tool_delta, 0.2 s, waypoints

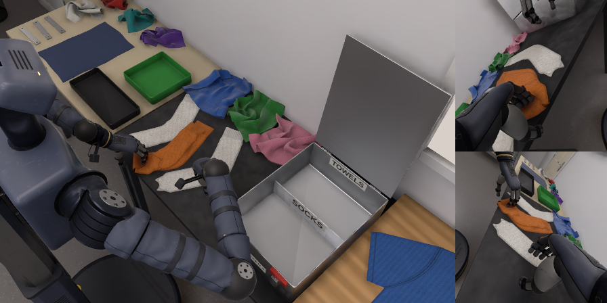R -95 1158 765, 0 100 0, -37 0 93, 53, tips 15 13 124, 21 81 125, 4 81 125, -12 81 122, -27 82 109. L -357 1242 914, 7 100 2, -98 7 -19, 51, tips 15 -14 124, 21 -80 125, 4 -80 125, -12 -80 122, -27 -81 109. Base. Camera 2062, -1 79 61, 100 1 0

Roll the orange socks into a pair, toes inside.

R500500500500500500499t500500500i500500500m500499500r500500499l500499500 L504508504513501499499t500500500i500501500m500501500r500500500l500500500
